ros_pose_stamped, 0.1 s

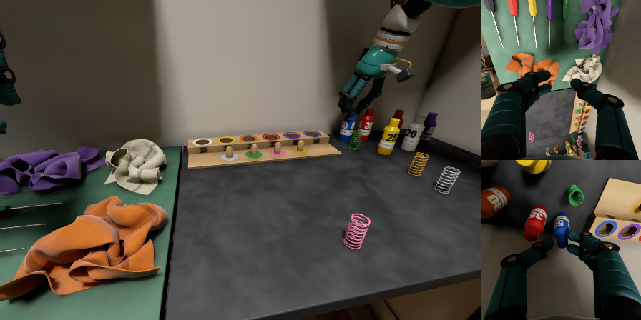R 647 -441 87, 27 4 -96, -14 99 0, 20, tips 0 -20 145, 12 17 146, -12 17 146. L 445 160 183, 34 -2 -94, 94 -6 34, 30, tips 0 24 145, 12 -24 146, -12 -23 146. Base. Head -14 29. Camera 191 -22 232, 85 -22 -48, -25 -97 0
right_pose: {position: {x: 0.6466, y: -0.4411, z: 0.0874}, orientation: {x: -0.072, y: 0.988, z: 0.010, w: 0.139}}
right_gripper: {position: 0.0200}
right_thumb: {thumb_x: 0.0000, thumb_y: -0.0197, thumb_z: 0.1450}
right_index: {index_x: 0.0115, index_y: 0.0174, index_z: 0.1465}
right_middle: {middle_x: -0.0115, middle_y: 0.0173, middle_z: 0.1463}
left_pose: {position: {x: 0.4445, y: 0.1604, z: 0.1826}, orientation: {x: 0.719, y: 0.673, z: 0.119, w: 0.126}}
left_gripper: {position: 0.0298}
left_thumb: {thumb_x: 0.0000, thumb_y: 0.0237, thumb_z: 0.1453}
left_index: {index_x: 0.0115, index_y: -0.0235, index_z: 0.1463}
left_middle: {middle_x: -0.0115, middle_y: -0.0229, middle_z: 0.1462}
base: {forward: 0.0000, left: 0.0000, turn_left: 0.000}
head: {pan: -0.248, tilt: 0.499}

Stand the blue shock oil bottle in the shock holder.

right_pose: {position: {x: 0.6465, y: -0.4412, z: 0.0875}, orientation: {x: -0.072, y: 0.988, z: 0.010, w: 0.139}}
right_gripper: {position: 0.0125}
right_thumb: {thumb_x: 0.0000, thumb_y: -0.0158, thumb_z: 0.1450}
right_index: {index_x: 0.0115, index_y: 0.0126, index_z: 0.1465}
right_middle: {middle_x: -0.0115, middle_y: 0.0132, middle_z: 0.1464}
left_pose: {position: {x: 0.4446, y: 0.1602, z: 0.1826}, orientation: {x: 0.719, y: 0.673, z: 0.119, w: 0.126}}
left_gripper: {position: 0.0296}
left_thumb: {thumb_x: 0.0000, thumb_y: 0.0236, thumb_z: 0.1454}
left_index: {index_x: 0.0115, index_y: -0.0232, index_z: 0.1463}
left_middle: {middle_x: -0.0115, middle_y: -0.0228, middle_z: 0.1462}
base: {forward: 0.0001, left: -0.0001, turn_left: 0.000}
